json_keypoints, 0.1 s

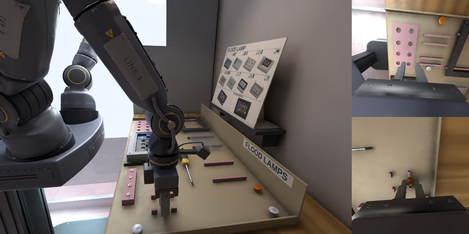R 401 -329 32, 0 0 -100, 1 -100 0, 21. L 367 252 119, 0 0 -100, 100 0 0, 26. Base. Camera 369 -672 365, 15 94 -30, 99 -15 2
{"right": {"points": [400.7, -329.0, 151.8, 400.6, -308.8, 31.8, 401.0, -349.6, 31.9]}, "left": {"points": [367.6, 252.2, 239.2, 390.5, 252.0, 119.1, 344.3, 252.0, 119.2]}, "base": [0.0, 0.0, 0.000]}

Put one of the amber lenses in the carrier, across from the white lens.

{"right": {"points": [399.5, -324.5, 177.1, 399.6, -306.0, 57.0, 400.0, -343.8, 57.2]}, "left": {"points": [367.2, 252.0, 239.4, 390.2, 251.9, 119.4, 344.0, 251.9, 119.4]}, "base": [0.0, -0.1, 0.000]}
